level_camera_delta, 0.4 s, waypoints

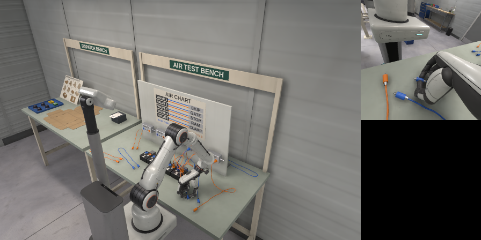R 20 1216 1211, 1 93 -37, -100 0 -4, 0, tips 25 50 154, 26 79 156, 9 63 90, -14 59 80, -31 59 73. Base. Camera 2063, -1 46 89, 100 2 0

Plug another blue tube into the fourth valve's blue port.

R500490500500500500500t501518492i504484491m500502498r500502498l501500500 B500500500
